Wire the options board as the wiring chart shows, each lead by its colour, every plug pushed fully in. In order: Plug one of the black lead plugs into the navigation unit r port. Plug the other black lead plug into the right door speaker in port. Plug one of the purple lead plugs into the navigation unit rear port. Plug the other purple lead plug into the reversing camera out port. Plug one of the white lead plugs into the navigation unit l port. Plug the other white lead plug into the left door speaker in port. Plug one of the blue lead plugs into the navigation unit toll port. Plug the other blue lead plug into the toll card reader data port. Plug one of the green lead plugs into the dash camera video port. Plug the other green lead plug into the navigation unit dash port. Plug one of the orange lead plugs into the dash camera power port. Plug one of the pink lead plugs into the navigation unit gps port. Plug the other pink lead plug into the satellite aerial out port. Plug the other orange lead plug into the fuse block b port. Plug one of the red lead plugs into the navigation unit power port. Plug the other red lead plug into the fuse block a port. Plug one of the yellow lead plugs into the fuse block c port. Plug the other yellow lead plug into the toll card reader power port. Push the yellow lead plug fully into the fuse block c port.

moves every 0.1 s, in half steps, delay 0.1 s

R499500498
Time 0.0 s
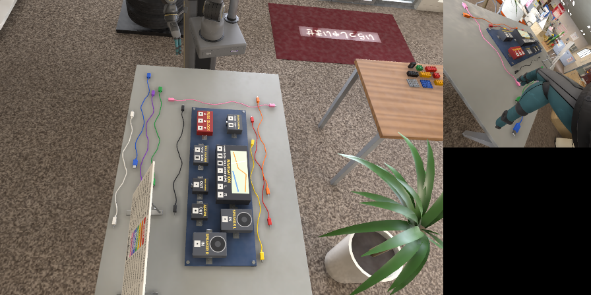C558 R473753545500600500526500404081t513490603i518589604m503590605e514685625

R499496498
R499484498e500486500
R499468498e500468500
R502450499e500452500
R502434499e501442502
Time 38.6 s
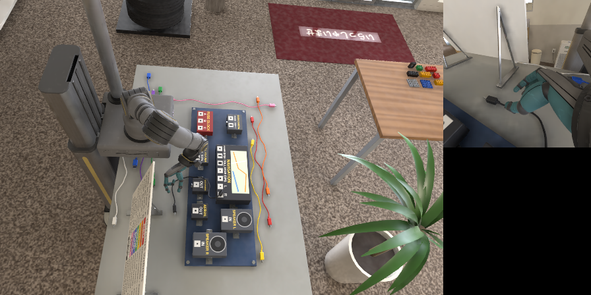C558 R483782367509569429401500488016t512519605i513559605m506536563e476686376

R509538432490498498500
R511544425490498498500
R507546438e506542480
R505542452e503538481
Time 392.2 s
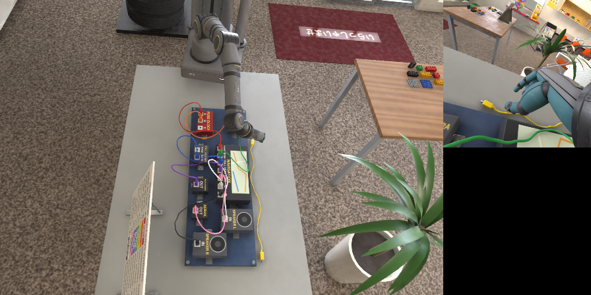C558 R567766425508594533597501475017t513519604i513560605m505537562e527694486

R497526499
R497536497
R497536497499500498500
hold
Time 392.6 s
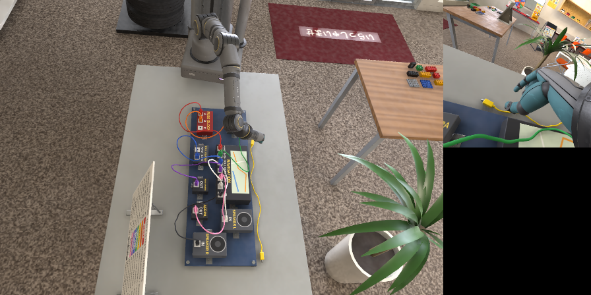C558 R567768425508594533597501475017t513519604i513560605m505537562e527696485

R497514499
hold
hold
hold
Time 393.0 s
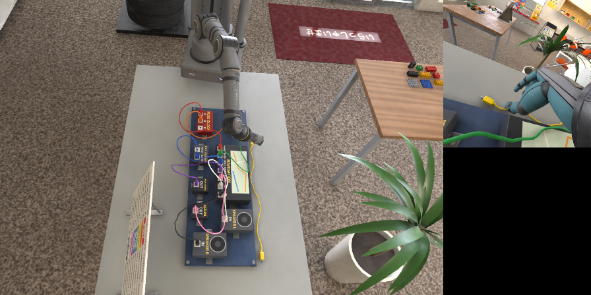C558 R567772424509594533597500475017t513519604i513560605m505537562e527698484

hold
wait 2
R503518512500498500500
R507538525498496501500
R511560539496494502500
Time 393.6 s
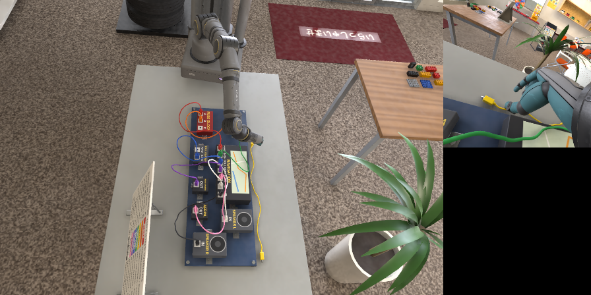C558 R567773425509594533597500475017t513519604i513560605m505537562e527698484

R512572547496492502500
R510574548
R510572542498494501500
R507562532
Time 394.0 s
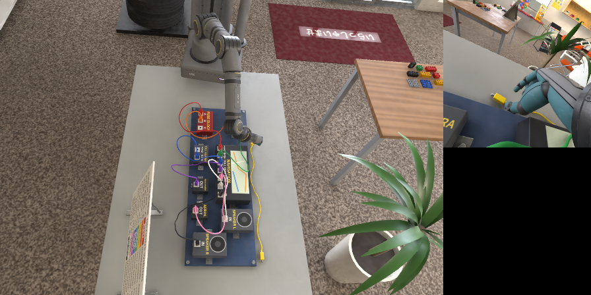C558 R569783431507595532598500479017t513519604i513560605m505537562e529698485

R505552522
R502534514
hold
R500520509500500500500t500503501i500496500
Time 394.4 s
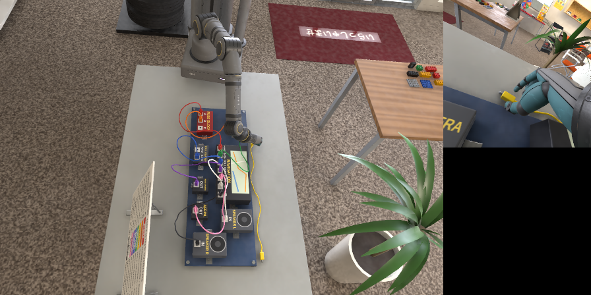C558 R569789434506595531598500480017t513519604i513560605m505537562e530700485

R501520506
Ri500496500
R501522506501500497500t500503500i500495500
Rt500504500
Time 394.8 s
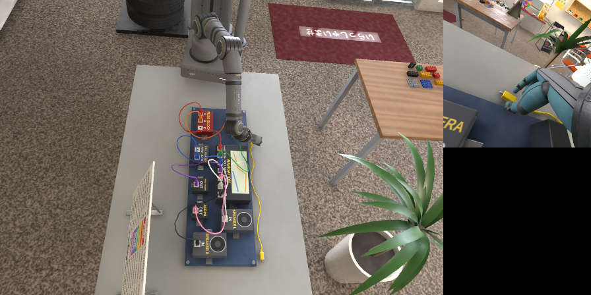C558 R569789434505595530598501480014t512520604i513556605m505537562e531699485

Ri500495500
Ri500495500
Ri501495500
Ri501495500
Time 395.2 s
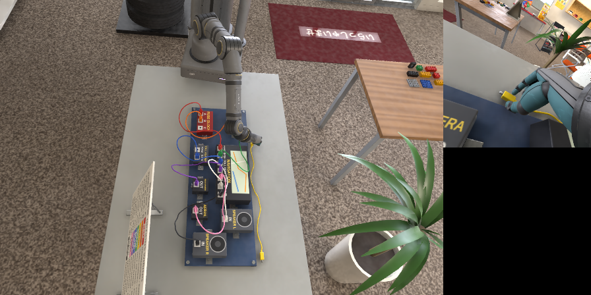C558 R569789434505595530598501480010t512521604i513550606m505537562e531699485

Ri501495500
Rt500499501i500495500
Rt500503500i500496499
Rt501507499i501494497m500500499
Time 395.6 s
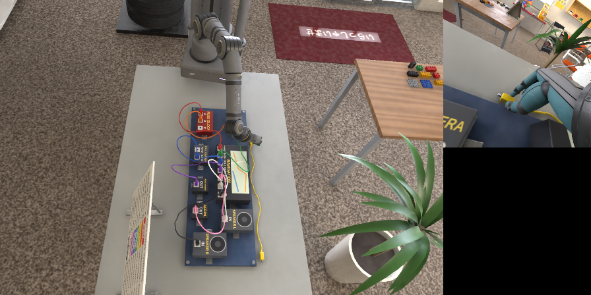C558 R569789434505595530598501480008t512520604i514545606m505537562e531699485

Rt501510498i501493497m500500498
Rt501511498i501494497m500500497
Rt501511498i501495498m500500497
Rt501512498
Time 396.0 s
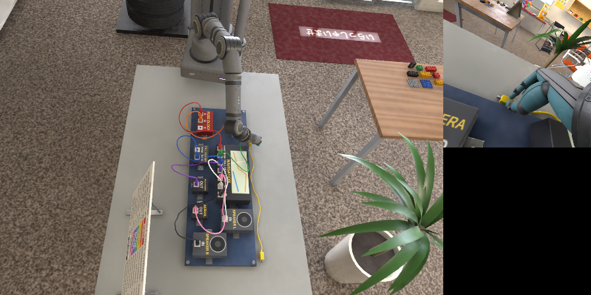C558 R569789434505595530598501480002t512522604i515537602m505537560e531699485

Rt501513498i501496499m500500498
Rt501511498i501494498
Rt501512497i501493497m500500498
Rt500513497i501492496
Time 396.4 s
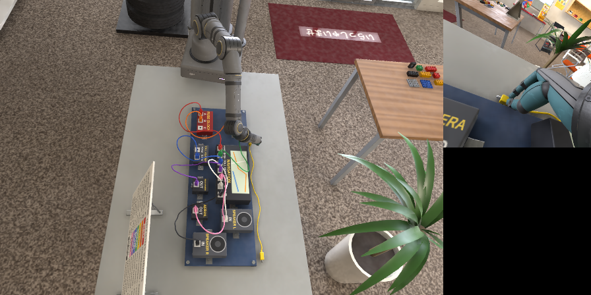C558 R569789434505595530598501480000t514526603i516537603m505537557e530699485

Rt500514496i501491495
Rt501515495i502490494m500500499
Rt501516495i502489494
Rt501517494i502488493m500500499
R503512501t501515496i502491495
R500502500t501507499i500503500m500500503
R499486498500500500500t500497501i498517502m500499506
R499462498t500494501i498521502m500499506
R498434495t499492501i498518502m500500504
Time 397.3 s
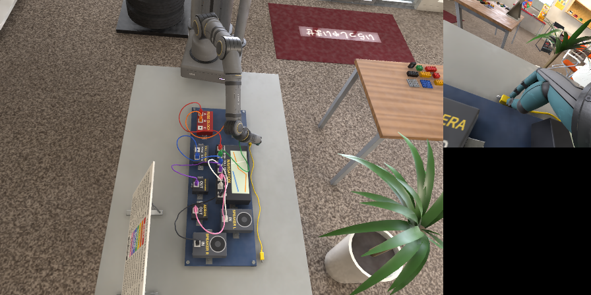C558 R569789435505595531598501480001t513526604i515542603m505537558e530699485

R494406487499500498500i499509501
R493396475t500498500
R493398459
R492426453
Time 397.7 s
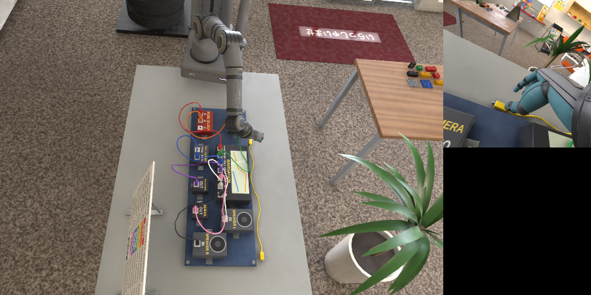C558 R569778433506595530598500480017t513519604i513559606m505537562e530693487

R491470454502500499500
R493502464
R494514476
hold
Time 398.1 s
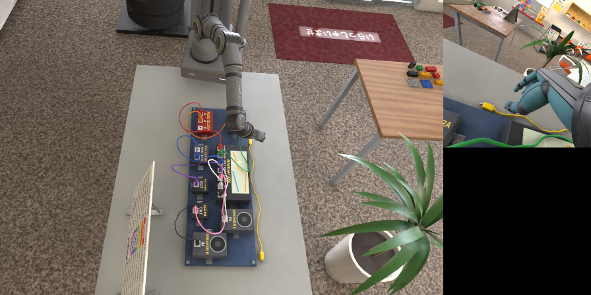C558 R568770426506595531598500480016t513519604i513560606m505537562e528696486

hold
hold
hold
hold
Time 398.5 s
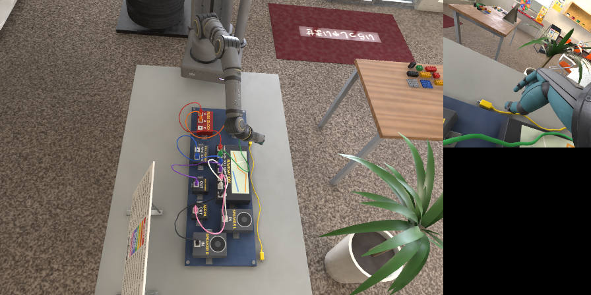C558 R568771425506595531598500480016t513519604i513560606m505537562e528698484

hold
R498516514502494499500t500505500i500494500
R497534528502490499500
R498550540504484498500t500505500i500493499
R498556545504482498500t500504500i501493500
R499558547504482500500t500503500i501494500
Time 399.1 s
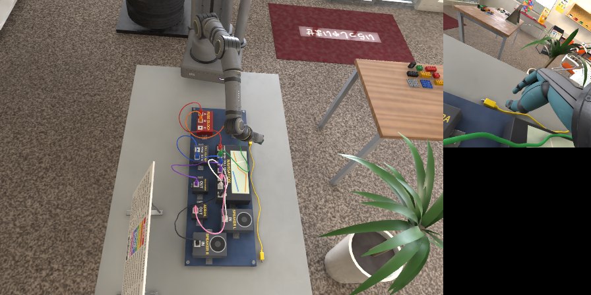C558 R567775428505595532599500484009t513524604i513554606m505537562e528699484

R498556545504482500500t500504500i501495500
R496550537t500504500i501494500
R497542528502492499500t499504500i500494500
R497534519t499504500i500495499
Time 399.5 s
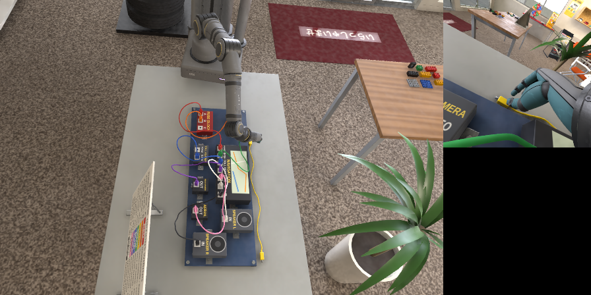C558 R567784434502594534600500493002t513528604i514547606m505537562e530701484

R500526515500498500500t500504500
R505518517t500505500
R510510522t500505500e502488504
R516504530i500501500
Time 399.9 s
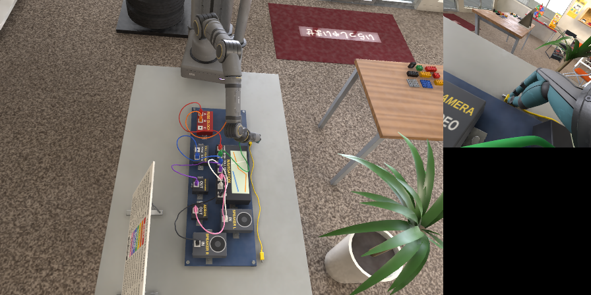C558 R567788437502594534600500495000t512531605i514541605m505537562e530702484

R521504539t501506498i501493498
R527504545t502511496i502488495m500500498
R529504551t502513495i502487494m500500497
R531504554
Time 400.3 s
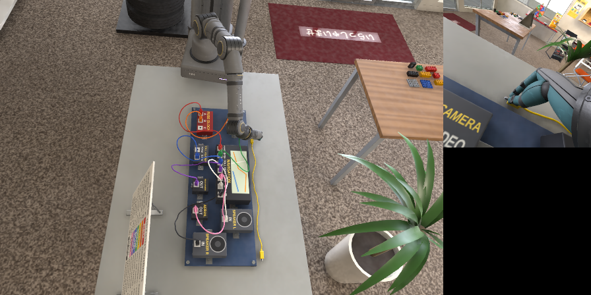C558 R570788441502594534600500495000t512532605i514540605m505537562e531698485

R531502554m500500497
R531504554m500500497
R529502551
R521502539i500491496m500500497
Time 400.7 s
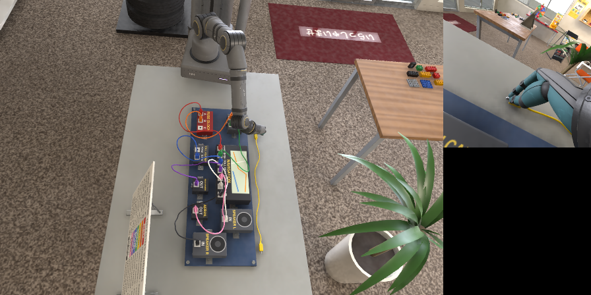C558 R575788449502594534600500495000t510534604i516539604m505537558e534694488

Ri500489495
Rt503508498i500495498m500500498
Rt502502499i499500500m500501498
Rt502501500i499502501m500500502
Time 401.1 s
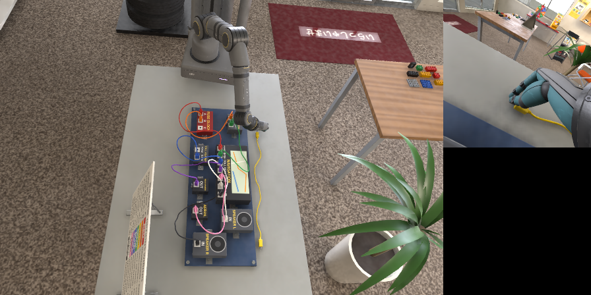C558 R578789454502594534600500495000t510533604i516539604m506537555e535692490

Rt502501499m500500504
Rt502504498i501498499
hold
hold
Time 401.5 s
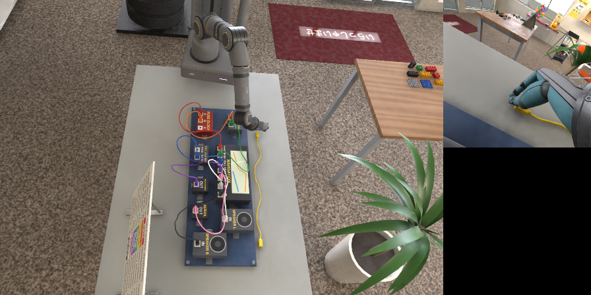C558 R578789454502594534600500495000t511532604i515541605m506537558e535691490

Rm500500499
R497496499
R498474495497500499500t501500500i499505501m500500501
R494450487497502497500t501492500i498515502m500500503
R491426469492506497500t501487500i498523502m500500504
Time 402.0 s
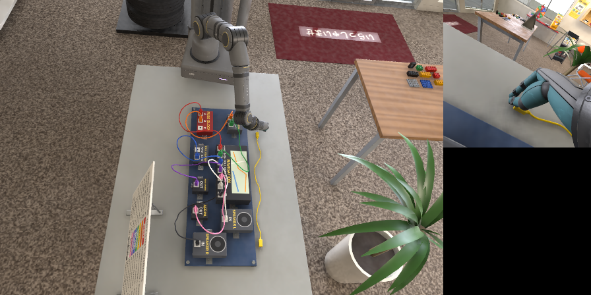C558 R578788454502594534600500495000t511531604i515539604m506537558e535691490

R484418450491510495500t501488500i499518500m500500503
R481440427495514498500i499509499
R477472414500516500500t500497500
R480508419505514502500
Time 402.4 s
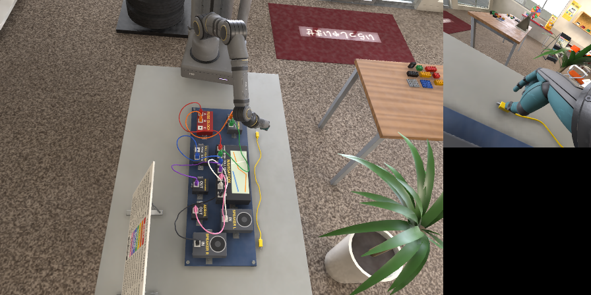C558 R576778448505595530600498491017t512519604i514560606m506537562e533686492

R483530437508512503500
R489530461507508501500t501501500i500499500
hold
hold
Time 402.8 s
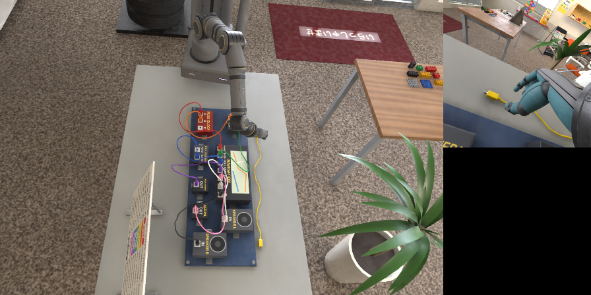C558 R574780437505594534599500484017t512518604i513560605m506537562e532694487

hold
hold
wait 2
R503510516500490500500
R507524532500480500500
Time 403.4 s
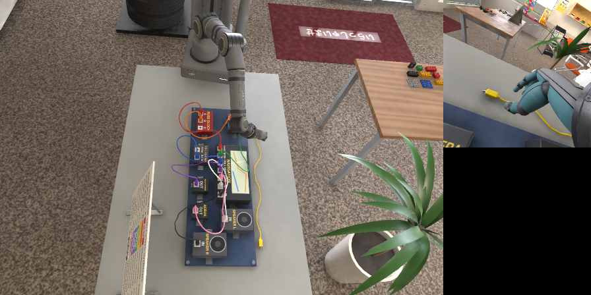C558 R574781436506594534599500483017t513519604i513559605m506537562e532696487

R510538548500472500500
R513546553500470500500
R510548548
R508546538502486499500
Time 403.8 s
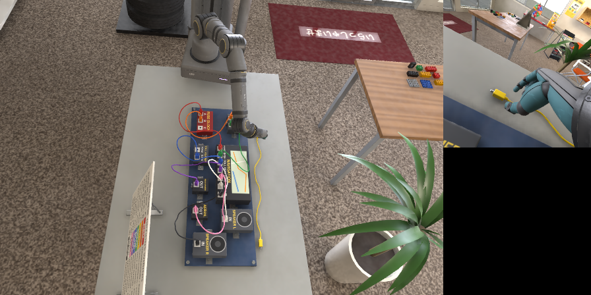C558 R575785442502594534600500494017t513519604i513559605m506537562e533698487

R503534523
hold
hold
Rt500502500i500497500
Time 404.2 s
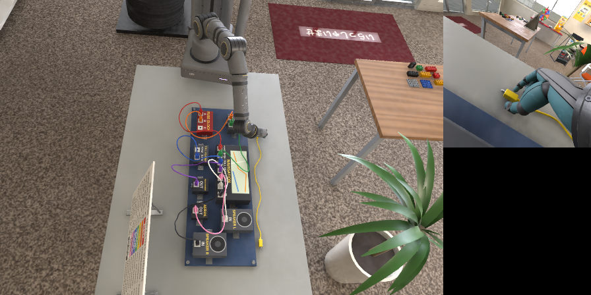C558 R576791446500594535600500500017t513519604i513559605m506537562e535700486

Rt500504500i500495500
hold
Rt500504500i500495500
Rt500503500i500495500
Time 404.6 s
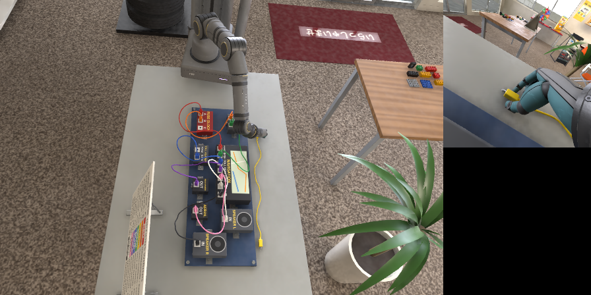C558 R576792446500594535600500501012t513521604i513556606m506537562e535700486

Rt500503500i500494500
Rt499503501i500494500
Rt499503500i500493499
Rt500505500i501493499
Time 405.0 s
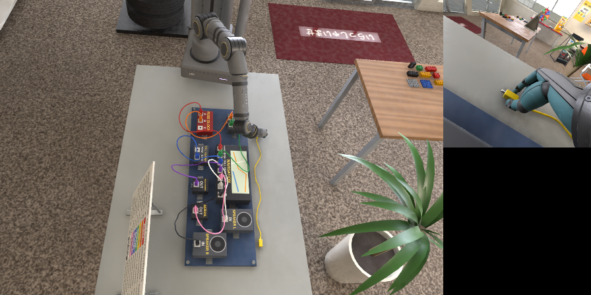C558 R576791446500594535600500501006t513525604i513550606m506537562e535700486

Rt500506498i501493498
Rt501516494i503484493m500500498
Rt502525489i505475487m500500497
Ri505477488
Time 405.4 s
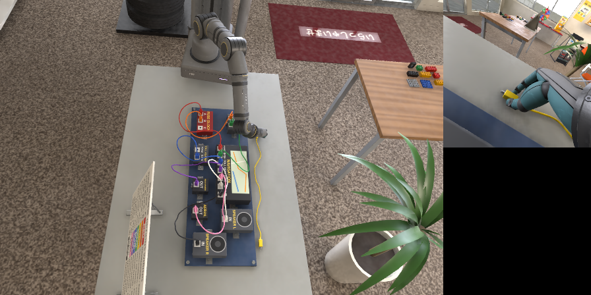C558 R576791446500594535600500501004t513526605i513548606m506537562e535700486

Rt501517494i503484493m500500497
Rt501512496i502488495
Rm500500497
hold
Rm500500498
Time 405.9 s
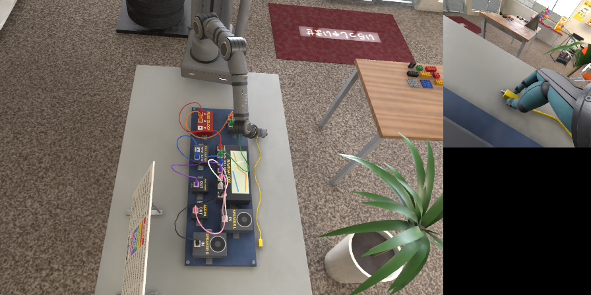C558 R576792446500594535600500501004t513526604i513548605m506537557e535700486

Rm500500498
R500494500
R500472500m500500498
R501446506
R507428530502498499500
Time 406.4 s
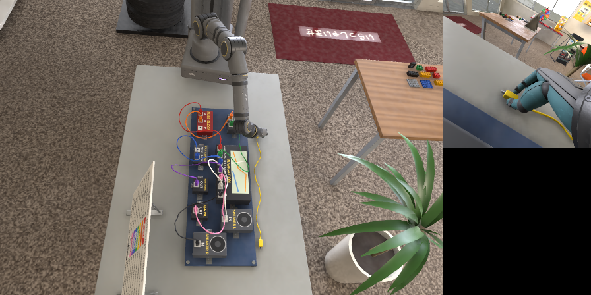C558 R576790446500594535600500500004t513526604i513548605m506537554e535700486

R515420559506494499500
R525430592508492499500t501514496i503486495m500501499
R532444617510490498500t501516495i503484494e503420551
R535460633512492497500t502519494i503481492
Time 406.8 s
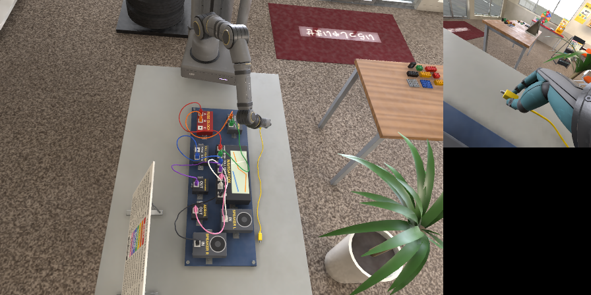C558 R579779455500593537600499503004t513526604i515548606m506538553e535690491

R536472641511494495500t502521492i502479490
R538484645511496495500t503523491i503476488
R539492647508498494500t504525489i504474486
R539502647
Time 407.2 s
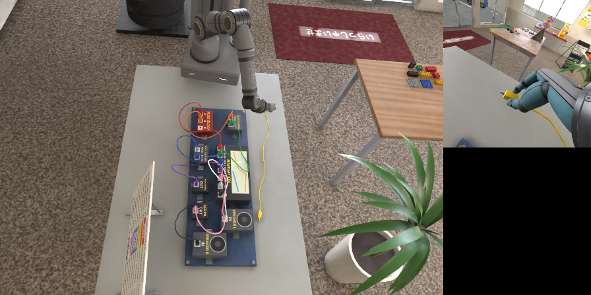C558 R585775475501591542600497505003t512527604i514547606m506538553e535679499

R539510647
R539520647497498499500
R538528645494498501500
R535536644489496505500
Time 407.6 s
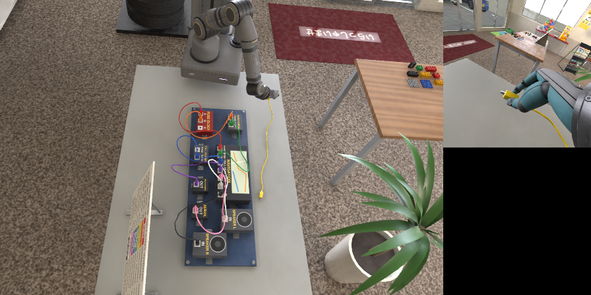C558 R591777497502591542600495506003t512527604i514547606m506538553e536673507

R533544639487496506500t504518493i503481491
R527548626485494506500t504511497i502488495
R518548610487494506500t503514496i502485494
R508542586t503517494i503482492
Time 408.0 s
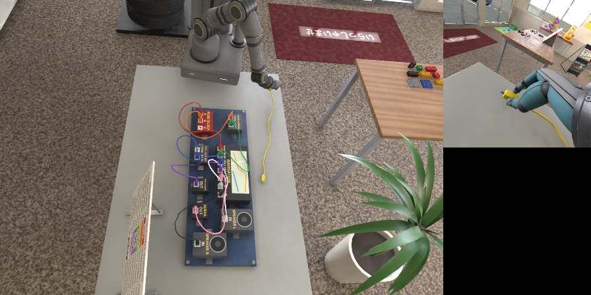C558 R597784517499593536600498508004t514526604i514548606m506538553e540671512

R499536566t502520492i503480491
R497532552t501513496i502487495
R494528542t501512496i502488495
R496520530
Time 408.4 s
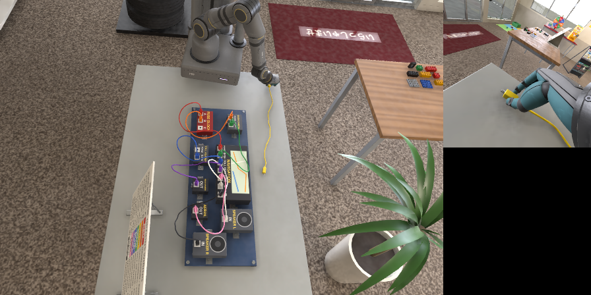C558 R597789527497594534600500510004t514527604i513548606m506538553e544674513

hold
hold
hold
hold
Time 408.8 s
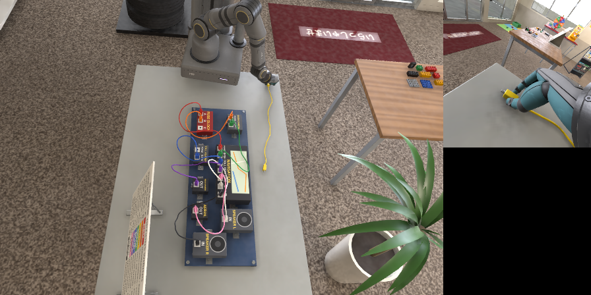C558 R597791531497594534600500510004t514527604i513548605m506538553e546675513

hold
Rt501509498i502491497
Rt500503499i500497499
Rt500499500i500501500
Rt500499500i500501500
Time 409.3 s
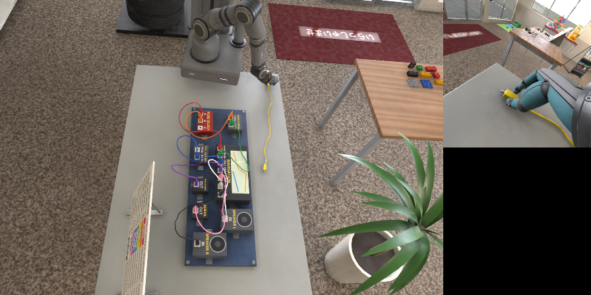C558 R597792531497594534600500510005t514526604i514548606m506538553e546675513

R497498499t500499500i500502500
Rt500498500i499502500
Rt500494500i499507500m500500501
Rt500491500i500512500m500499505
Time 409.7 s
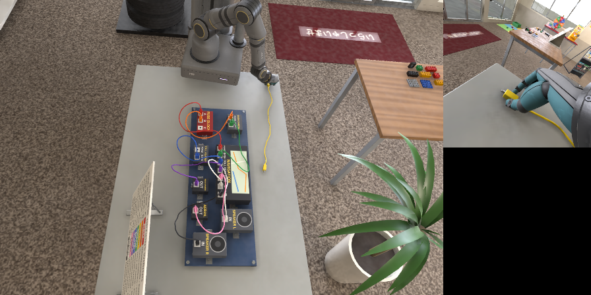C558 R597792531497594534600500510008t514524604i513550606m506538553e546675513

Rt499494500i500510500m500499504
Rm500499506
Rm500500505
Rm499500504
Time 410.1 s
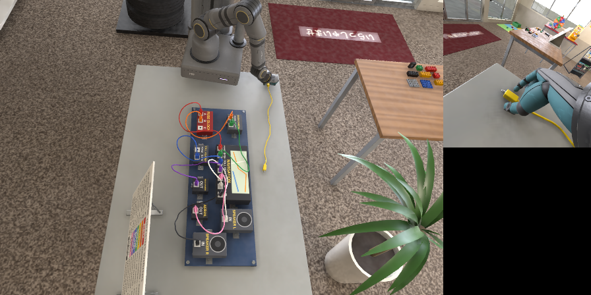C558 R597791531497594534600500510020t513517605i513561606m506537557e546675513

R499494498m499500503
R498478496
R499460492m500500501
R500448476
